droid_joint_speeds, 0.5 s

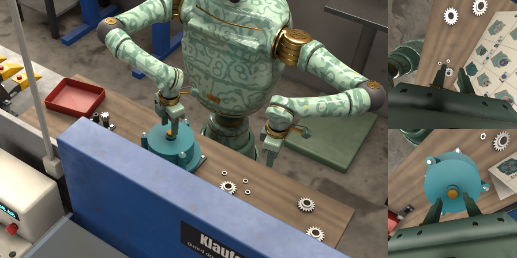R joints 101 14 -96 97 -117 102 -106, 427 -9 188, 0 0 -100, 39 92 0, 50. L joints 102 74 -91 120 132 -114 3, 387 349 217, 0 0 -100, 99 16 0, 29. Torso joints 375. Base. Camera 1424 693 1404, -60 -37 -71, -54 84 3

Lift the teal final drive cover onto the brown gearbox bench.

[-0.10, -0.02, -0.06, 0.00, -0.07, -0.09, 0.07, 0.55, 0.00, 0.00, 0.00, 0.00, 0.00, 0.00, 0.00, 0.74, 0.000, 0.000, 0.000, 0.000]
